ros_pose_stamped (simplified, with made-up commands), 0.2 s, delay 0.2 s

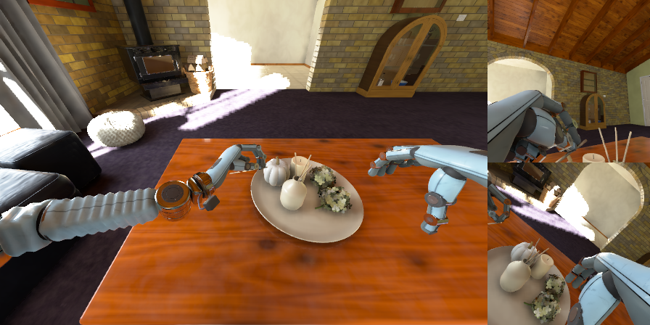R 518 -300 283, 0 0 -100, 100 0 0, 108, tips 16 23 126, 25 155 127, 7 155 127, -11 156 122, -28 156 103. L 678 -45 219, 12 -79 -60, -83 25 -49, 0, tips 15 -88 123, 25 -93 126, 5 -94 126, -10 -65 58, -22 -62 51. Camera 311 0 525, 78 0 -63, 0 -100 0
right_pose: {position: {x: 0.5182, y: -0.3003, z: 0.2828}, orientation: {x: 0.707, y: 0.708, z: -0.002, w: 0.001}}
right_gripper: {position: 0.1080}
right_thumb: {thumb_x: 0.0161, thumb_y: 0.0228, thumb_z: 0.1263}
right_index: {index_x: 0.0249, index_y: 0.1552, index_z: 0.1273}
right_middle: {middle_x: 0.0065, middle_y: 0.1552, middle_z: 0.1273}
right_ring: {ring_x: -0.0114, ring_y: 0.1559, ring_z: 0.1224}
right_little: {little_x: -0.0280, little_y: 0.1559, little_z: 0.1030}
left_pose: {position: {x: 0.6782, y: -0.0454, z: 0.2192}, orientation: {x: 0.449, y: -0.774, z: 0.415, w: 0.165}}
left_gripper: {position: 0.0000}
left_thumb: {thumb_x: 0.0154, thumb_y: -0.0880, thumb_z: 0.1232}
left_index: {index_x: 0.0248, index_y: -0.0935, index_z: 0.1261}
left_middle: {middle_x: 0.0055, middle_y: -0.0942, middle_z: 0.1263}
left_ring: {ring_x: -0.0100, ring_y: -0.0648, ring_z: 0.0578}
left_little: {little_x: -0.0220, little_y: -0.0624, little_z: 0.0511}

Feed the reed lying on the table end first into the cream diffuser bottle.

right_pose: {position: {x: 0.5182, y: -0.3002, z: 0.2829}, orientation: {x: 0.707, y: 0.708, z: -0.002, w: 0.001}}
right_middle: {middle_x: 0.0066, middle_y: 0.1551, middle_z: 0.1273}
right_ring: {ring_x: -0.0114, ring_y: 0.1558, ring_z: 0.1225}
left_pose: {position: {x: 0.6719, y: -0.0794, z: 0.2674}, orientation: {x: 0.511, y: -0.674, z: 0.491, w: 0.208}}
left_thumb: {thumb_x: 0.0180, thumb_y: -0.1016, thumb_z: 0.1164}
left_index: {index_x: 0.0227, index_y: -0.0848, index_z: 0.1231}
left_middle: {middle_x: 0.0055, middle_y: -0.0850, middle_z: 0.1222}
left_ring: {ring_x: -0.0099, ring_y: -0.0645, ring_z: 0.0581}
left_little: {little_x: -0.0214, little_y: -0.0623, little_z: 0.0508}
